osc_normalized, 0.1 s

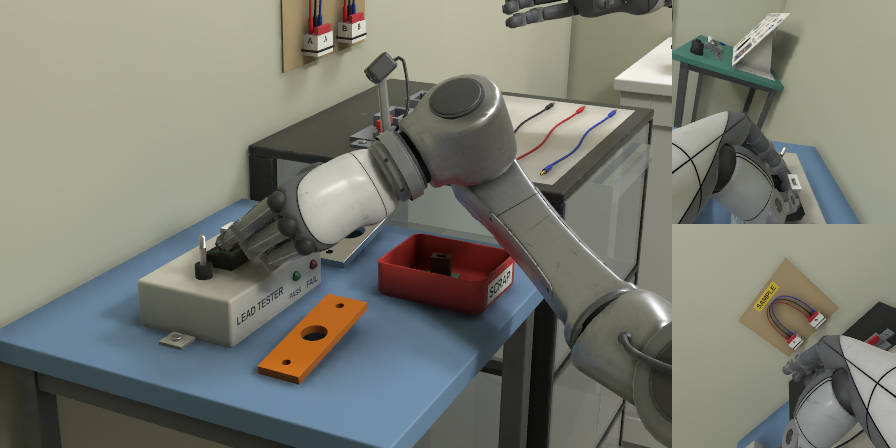R 608 -289 231, 34 93 -11, 93 -35 -14, 104, tips 9 -10 133, 25 112 135, 7 113 135, -11 113 131. L 796 158 70, 84 -8 -54, -8 -100 2, 4, tips 16 -36 133, 18 -63 135, 7 -49 68, -11 -47 61. Camera 343 1008 443, 36 -86 -35, -92 -38 -1

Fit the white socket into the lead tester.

[0.000, 0.000, 0.000, 0.000, 0.000, 0.000, -1.00, 0.000, 0.000, 0.000, 0.000, 0.000, 0.000, 0.000, 0.000, 0.000, 0.000, 0.000, 0.000, 0.000, -0.004, 0.049, -0.003, -0.011, 0.001, 1.00, -0.003, 0.025, 0.021, -0.007, -0.021, 0.021, 0.000, 0.000, 0.000, 0.000, 0.000, 0.000]
